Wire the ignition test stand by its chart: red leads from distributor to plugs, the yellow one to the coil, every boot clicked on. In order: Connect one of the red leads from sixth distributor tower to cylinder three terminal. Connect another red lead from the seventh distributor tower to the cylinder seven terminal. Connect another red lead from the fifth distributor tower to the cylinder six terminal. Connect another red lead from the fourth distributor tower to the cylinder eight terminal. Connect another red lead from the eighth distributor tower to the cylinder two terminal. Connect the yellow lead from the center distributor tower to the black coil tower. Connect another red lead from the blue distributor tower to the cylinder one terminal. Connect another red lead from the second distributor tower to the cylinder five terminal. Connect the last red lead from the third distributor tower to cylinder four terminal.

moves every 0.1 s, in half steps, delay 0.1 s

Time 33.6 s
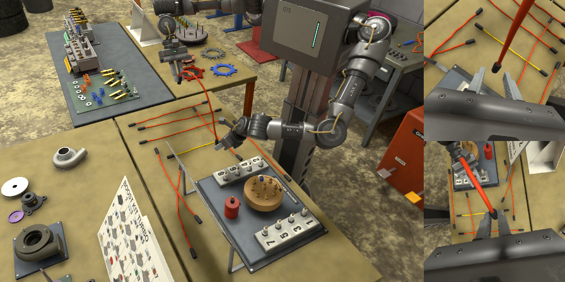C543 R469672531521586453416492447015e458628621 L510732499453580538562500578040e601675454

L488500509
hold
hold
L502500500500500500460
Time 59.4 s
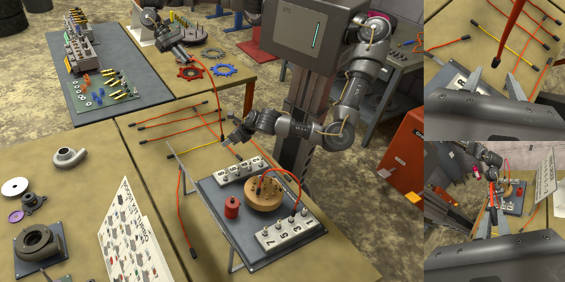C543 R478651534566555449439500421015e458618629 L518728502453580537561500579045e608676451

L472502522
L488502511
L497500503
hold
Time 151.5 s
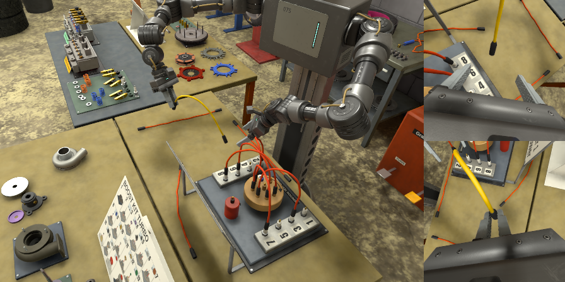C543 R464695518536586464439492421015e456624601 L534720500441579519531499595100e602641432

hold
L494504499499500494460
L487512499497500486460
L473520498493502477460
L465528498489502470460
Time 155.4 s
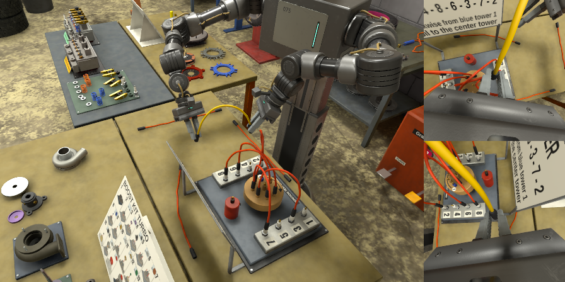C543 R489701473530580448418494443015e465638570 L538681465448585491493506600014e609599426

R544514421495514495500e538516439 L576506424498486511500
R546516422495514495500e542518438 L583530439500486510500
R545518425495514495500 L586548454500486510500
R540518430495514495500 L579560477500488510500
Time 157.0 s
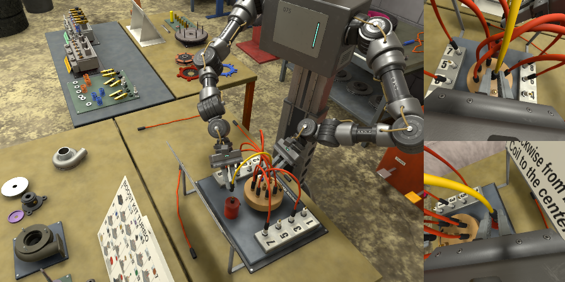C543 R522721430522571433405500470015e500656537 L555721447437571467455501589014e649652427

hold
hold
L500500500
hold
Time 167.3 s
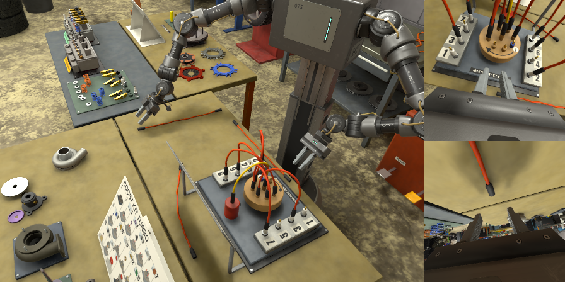C543 R410751565434571474537500407056e473648615 L588728465439571463448501586024e682659450

R502524498
R501542494
R498550492500498500500
R501550496
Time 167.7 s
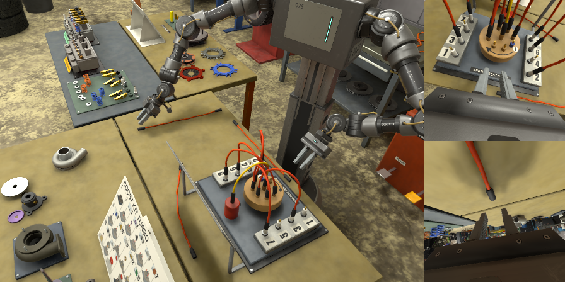C543 R410755565434571474537500407032e474652612 L589727465439570463448501586024e682659450

R502540500
R502530502
R500522500
R500512500
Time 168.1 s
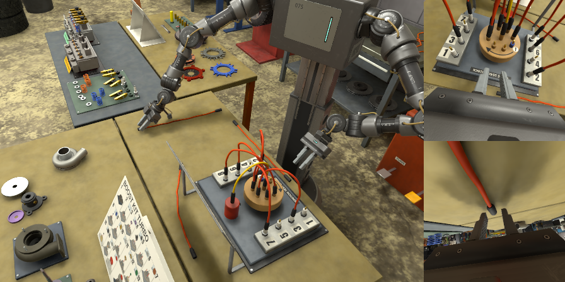C543 R410764564435571473538500407032e479661608 L589727465439570463448501586024e682659450

R500506500
hold
R500498500498500500468
hold
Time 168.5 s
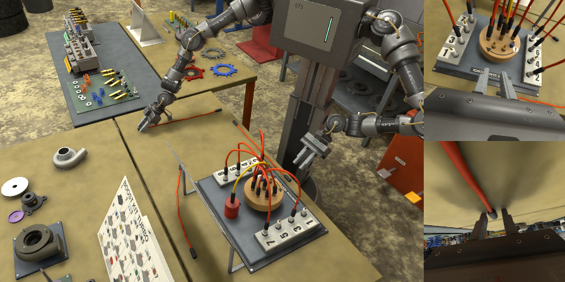C543 R410766564435571473538500407032e480663607 L588727465439570463448501586024e682659450

hold
R500500500
hold
hold
R502496498
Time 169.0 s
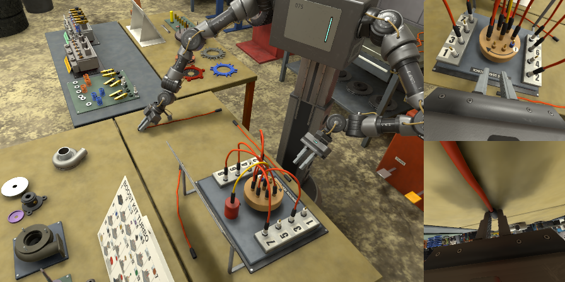C543 R410766564435571473538499407015e480663607 L589727465439570463448501586024e682659450

R505488495
R508476492499502496500
R514468489496504493500
R519456484493504487500
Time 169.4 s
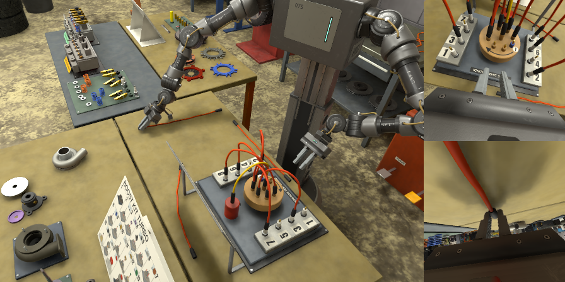C543 R412762563436572473537498407015e477658609 L588727465439570463448501586024e682659450

R526446480492506483500
R531434475489510478500
R538424469488512472500e471428529 L500500502
R543414464484514467500e476424530 L495502515500508498500
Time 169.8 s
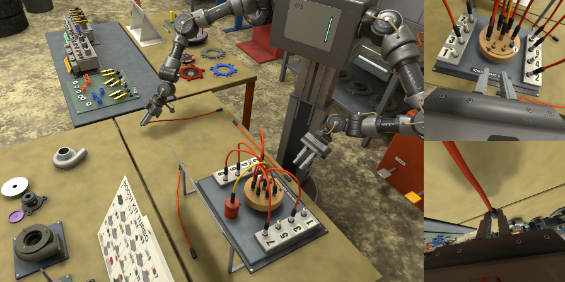C543 R417751559443577472531488406015e473649614 L588727465439570463448501586024e682659450

R546406459484516463500e479426525 L487504534501516496500
R550402458484520456500 L476504558501528494500
R552402456486522454500 L469506581500536492500
R554402455485522452500 L464504596500542492500
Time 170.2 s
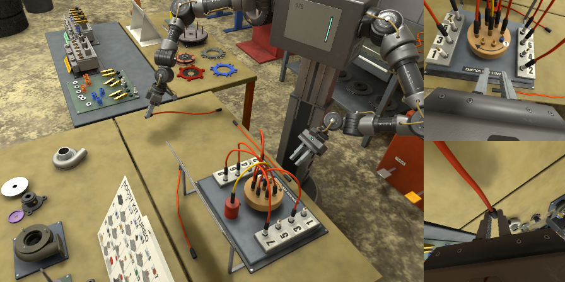C543 R427732551461586468514471405015e469634619 L585728473437572472461502592024e679659449

R556402455487524452500 L459502603500544492500e426500488
R558402455491524451500 L457496602500544492500
R559402452493526450500 L455490596500540492500
R561402452495526450500 L449484587501534494500
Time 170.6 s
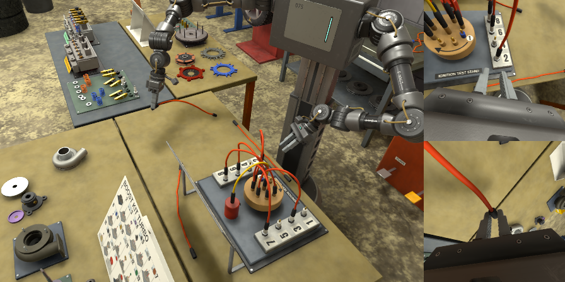C543 R438713542485592465488463408015e467624620 L577728493435576490490504599024e666660447

R561404452497526449500e498456462 L439480577501526494540e370474496
R563404449501524451500 L427476561501518496540e357462503
R561408450502524452500 L419478542502508498540e361456512
R557414453503522456500 L409482524502498498540e370460522
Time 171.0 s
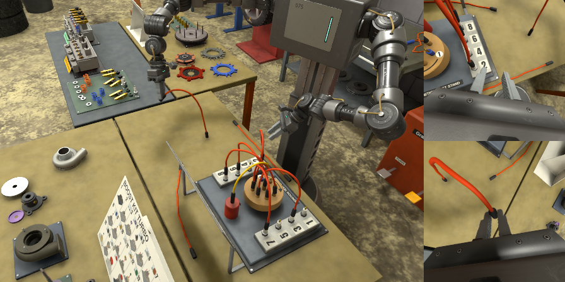C543 R450693532509593464461470413015e466616614 L564724508437578501506504600041e641655447

R556420455504518460500 L402482509500492498540
R549432463505516466500 L403484499500488498537
R542444466504512472500 L410488493500486500500
R533456472504510479500 L431492493500488500500
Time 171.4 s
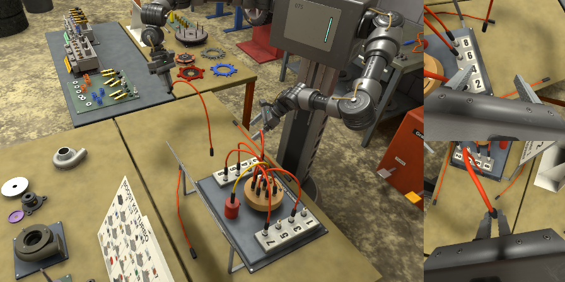C543 R460678524528589464444484419015e467610605 L544721509438578498501504600099e618649452

R528464478502508483500e505480476 L452496494500492500500e463490518
R519476486504506489500e503480485 L477498497
R512484491501502494500e503482493
R507492496499500496500e503490495
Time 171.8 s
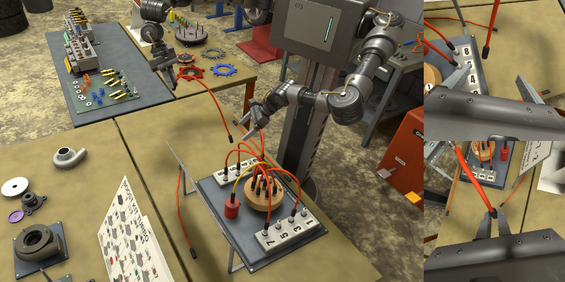C543 R465672520535587465439492421015e468607601 L536720508438578495496503600100e610647457

R503496497500500498500e500500498
Re500502498
L500500500
hold
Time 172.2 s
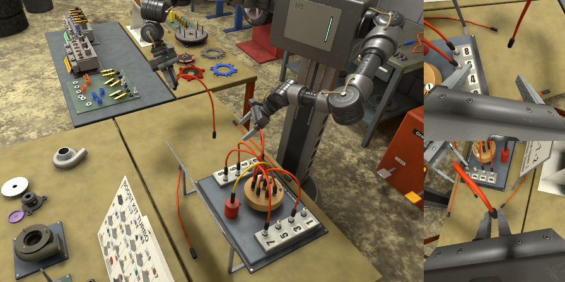C543 R465672519536586464439493421015e468606600 L536720508438578495496504600100e610647457

hold
hold
hold
hold
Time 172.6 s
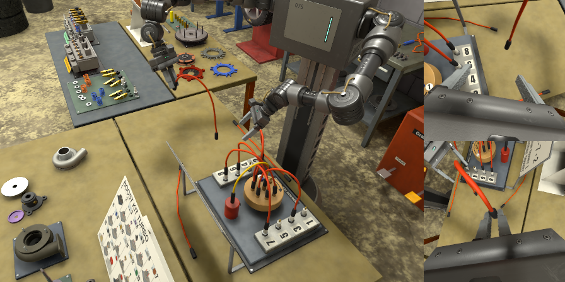C543 R465672519536586464439493421015e468606600 L536720508438578495496504600100e610647457

hold
hold
hold
hold
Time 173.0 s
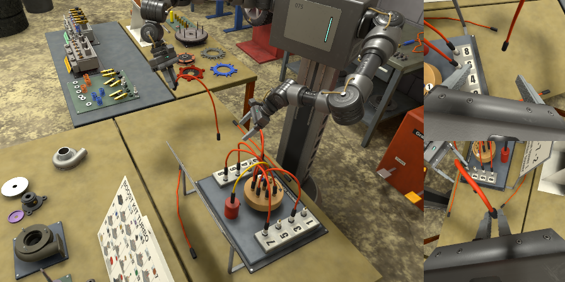C543 R465672519536586464439493421015e468606600 L536720508438578495496504600100e610647457

hold
hold
hold
hold
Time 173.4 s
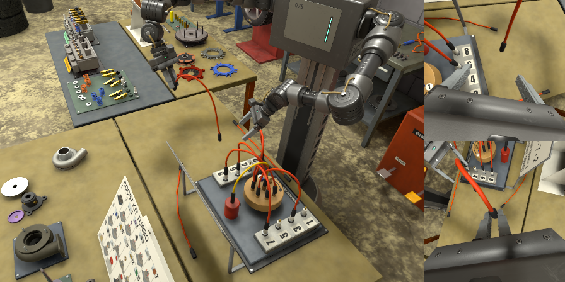C543 R465672519536586464439493421015e468606600 L536720508438578495496504600100e610647457

hold
hold
hold
hold
